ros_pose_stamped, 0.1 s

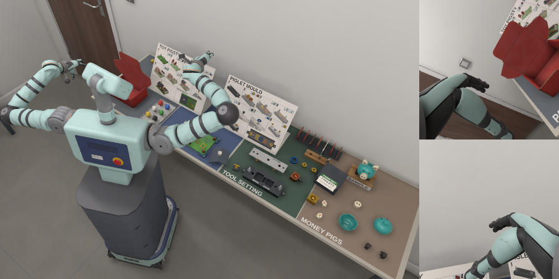R 510 -284 445, 74 41 -54, 60 -76 24, 81, tips 13 -10 103, 18 89 104, 3 90 105. L 464 400 260, 40 11 -91, -87 36 -34, 81, tips 13 10 103, 18 -89 104, 3 -89 105. Base. Camera -704 -574 1420, 59 11 -80, 21 -98 2
right_pose: {position: {x: 0.5103, y: -0.2843, z: 0.4451}, orientation: {x: -0.809, y: -0.340, z: -0.477, w: 0.053}}
right_gripper: {position: 0.0806}
right_thumb: {thumb_x: 0.0126, thumb_y: -0.0103, thumb_z: 0.1033}
right_index: {index_x: 0.0178, index_y: 0.0890, index_z: 0.1043}
right_middle: {middle_x: 0.0034, middle_y: 0.0896, middle_z: 0.1053}
left_pose: {position: {x: 0.4638, y: 0.4002, z: 0.2600}, orientation: {x: -0.561, y: 0.800, z: -0.072, w: 0.198}}
left_gripper: {position: 0.0806}
left_thumb: {thumb_x: 0.0127, thumb_y: 0.0103, thumb_z: 0.1033}
left_index: {index_x: 0.0178, index_y: -0.0890, index_z: 0.1043}
left_middle: {middle_x: 0.0034, middle_y: -0.0895, middle_z: 0.1053}
base: {forward: 0.0000, left: 0.0000, turn_left: 0.000}

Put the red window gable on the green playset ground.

right_pose: {position: {x: 0.5103, y: -0.2842, z: 0.4448}, orientation: {x: -0.809, y: -0.340, z: -0.477, w: 0.053}}
left_pose: {position: {x: 0.4613, y: 0.4004, z: 0.2725}, orientation: {x: -0.530, y: 0.821, z: -0.044, w: 0.209}}
left_thumb: {thumb_x: 0.0127, thumb_y: 0.0102, thumb_z: 0.1033}
left_middle: {middle_x: 0.0034, middle_y: -0.0894, middle_z: 0.1053}
